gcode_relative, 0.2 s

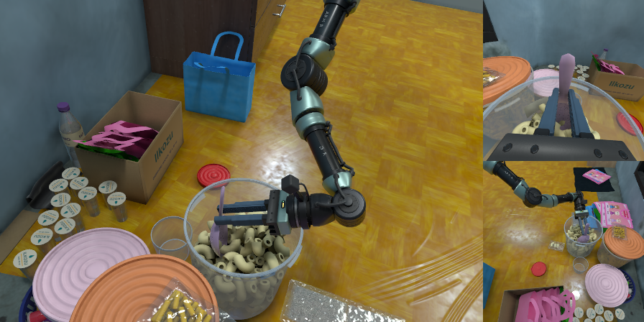R 486 264 247, 79 -51 -33, -54 -84 0, 18. Camera 656 654 800, -33 -65 -69, -91 40 7

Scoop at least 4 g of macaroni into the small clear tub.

G91 G1 X-9.5 Y5.8 Z-3.0 A0.9 B1.9 C0.0 S12.4
